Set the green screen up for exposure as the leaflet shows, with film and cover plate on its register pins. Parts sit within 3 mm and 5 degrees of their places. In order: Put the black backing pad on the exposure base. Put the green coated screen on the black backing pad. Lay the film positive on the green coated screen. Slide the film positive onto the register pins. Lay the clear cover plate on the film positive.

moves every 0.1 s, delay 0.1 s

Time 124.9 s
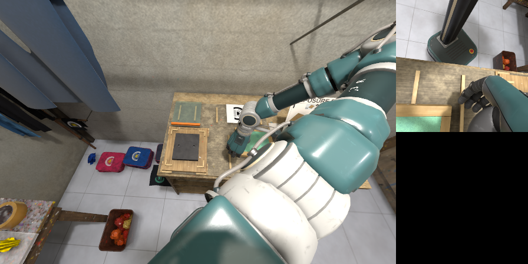C558 R557656323528586542460550423052t515511624i521578625m504578625r487579622l473582609e593534312 E459557

R549511491510476494500t500505500i500496500m500498500l500498500
R545512491509479496500t500504500i500499500m500499500
R541514491508482497500i500499500
R537515493507485497500i500502500m500501500
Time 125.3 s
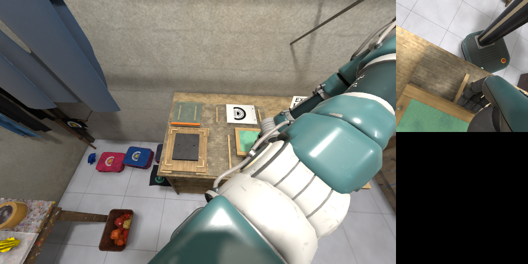C558 R577661320517578560488562423046t515515624i521576625m504576625r487578622l473580609e593531310 E459557

R529516494505489498500
R521517495503493499500
R512513497
R505506499501498500500
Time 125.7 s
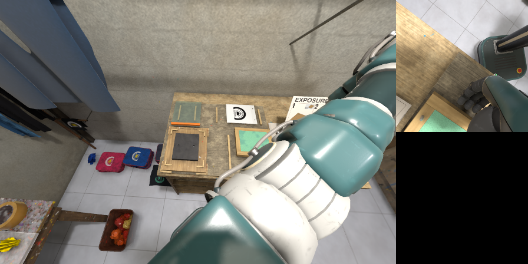C558 R586668318511575566498566425046t515516624i521577625m504577625r487578622l473580609e595536309 E459557

hold
hold
hold
R500500499
hold
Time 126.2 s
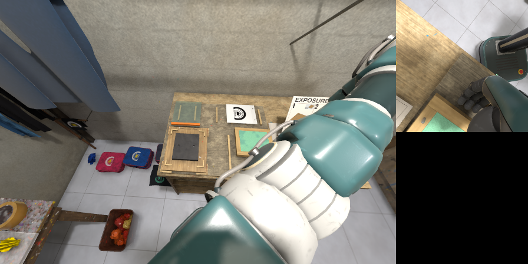C558 R587668318510574566499567425046t515516624i521577625m504577625r487578622l473580609e596536309 E459557

R499501499
R499505498503500498500
R499509498507499497500
R498511499509499497500
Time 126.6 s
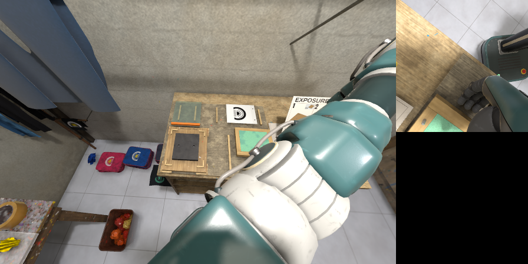C558 R587670318511571570501570429046t515516624i521577625m504577625r487578622l473580609e597540309 E459557

R498510500508499498500
R498507502506499499500
R499504503504500499500
R499503507
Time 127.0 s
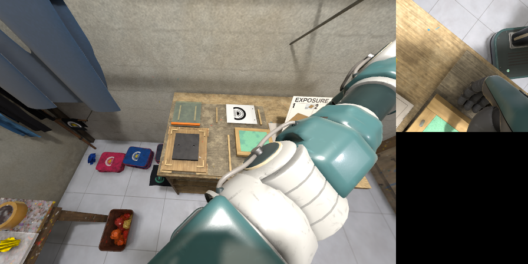C558 R587673319512564576503576435045t515516624i521577625m504575624r487578622l473580609e597545310 E459557

R500503510m500504501
R500503513
R500503513m499505502
R500503513m499506502
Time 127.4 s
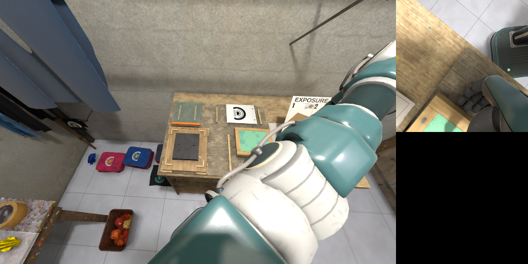C558 R587673321512565575503575434045t515516624i521577625m505574624r487578622l473580609e597545311 E459557

R500502514
R500503516m499507502
R499503515
R499503512
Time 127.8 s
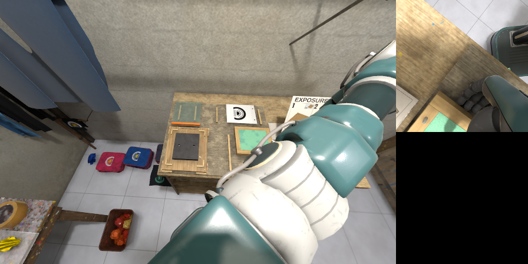C558 R588673324512566574503575434046t515516624i521577625m504577625r487578622l473580609e597544311 E459557

hold
Rm500505502
hold
hold
R499503507502500499500m499505501
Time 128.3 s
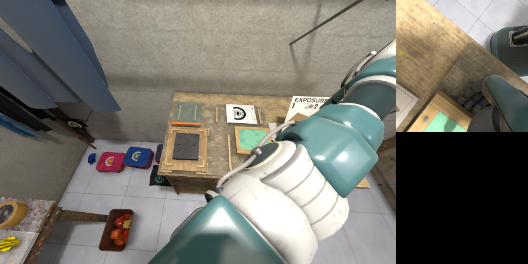C558 R588673324512566574503574433046t515516624i521578625m504577626r487578622l473580609e597544311 E459557

R500502504499500500500e502500498
R501502504495501502500
R500502505492501503500
R499501507494501503500m500505501
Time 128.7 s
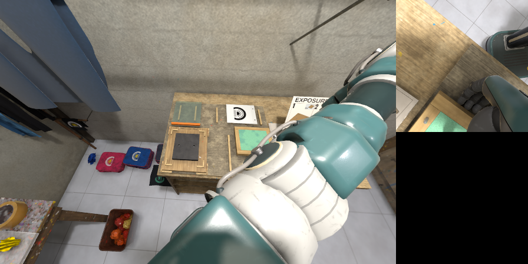C558 R588673324510573567500568426046t515516624i521578625m503577626r487578622l473580609e596542310 E459557

R499501508498500502500
R499501510500500501500
R499501512m500502500
R499501515i500499500
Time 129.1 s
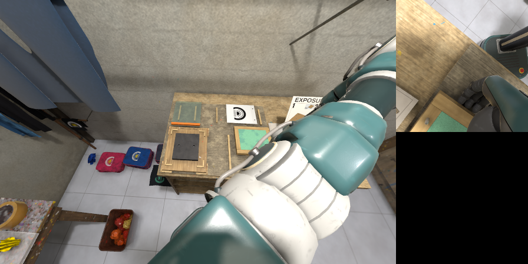C558 R588673326509576565498565424048t515516624i521578625m504581626r487578622l473580609e596541311 E459557

R498501515i500498500m501500500
R498501515m500499500
R499501515m500498500
R499501513
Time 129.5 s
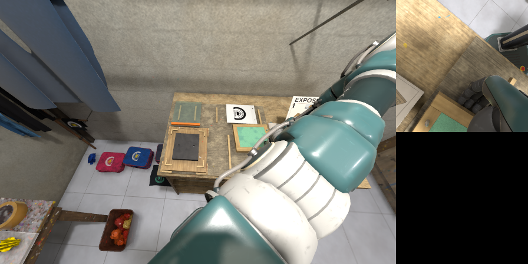C558 R588674331509576565498565424047t515516624i521577625m504580625r487578622l473580609e595541312 E459557

R499501511m500498500
hold
Rm500499501
Rm500499501
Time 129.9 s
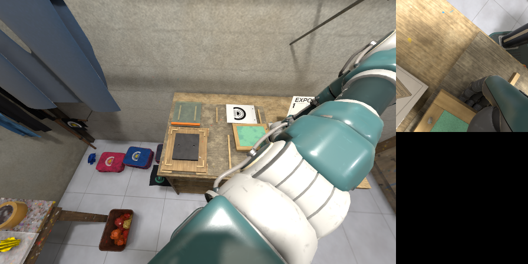C558 R588674333509576565498565424047t515516624i521578625m504578625r487578622l473580609e594541313 E459557

Ri500498500
R499500503502500500500
R498498501505500498500
R498497499507499495500
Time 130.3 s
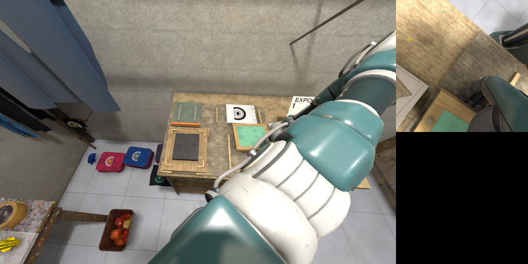C558 R588674333509574567499567426046t515516624i521577625m504577626r487578622l473580609e595542312 E459557

R498496498508499495500
R498494498509499496500m500500499
R498494499510499497500
R499494499510499498500t500503500i500499500m500498499r500497500l500498500
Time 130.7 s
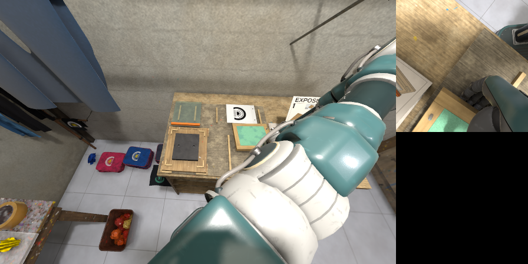C558 R588671333513564576505576435046t515516624i521577625m504577625r487578622l473580609e596543310 E459557

R499493498511499498500i500498500r500493500l500493500
R500492497513498499500t500509499i500495499m500497499
R499492496515498500500t501516497i500491498m500495499
R500492497516498500500t501518496i500490498m500494499r500497500l500497500
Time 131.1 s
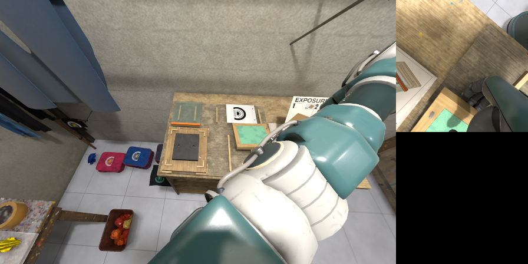C558 R588668333512548587507587451033t516525623i521573625m504573624r487572622l473574609e597544309 E459557

R500493497515498501500t501518495i500489498m500494499
R500493497515498502500t501509497i500494499m500497499
R499493497513499502500t501507498i499493499m500498500
R499494498511499502500t501508498
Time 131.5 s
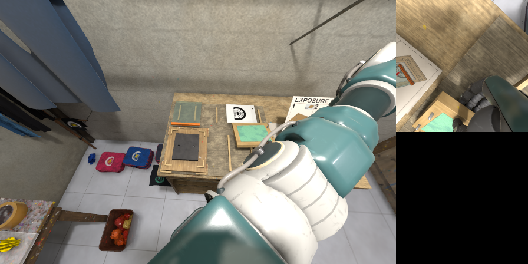C558 R588664333509529595506595471017t516537621i521568624m504569624r487570622l472572609e596549310 E459557

R499496499t501512496i499488497m500492499r500498500l500498500
R500498499502500500500i500488498r500493500l500493500
Rt502511497i500489498
Rt502514495i500489497r500496499l500495500
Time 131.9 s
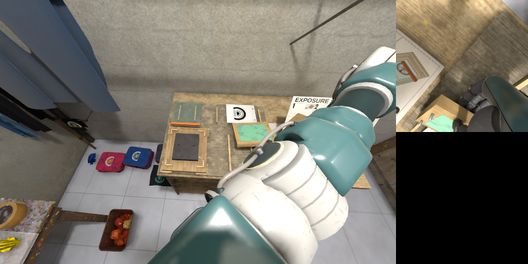C558 R588663332508524597505597476016t515535622i521565625m504566624r487566622l472566610e596550311 E459557

Rt503518493i500489497m500494499r500496499
Rt503521492i500487497m500493499l500497500
Rm500493498
R499499500501500500500t502522491i499486496m500492498l500497500
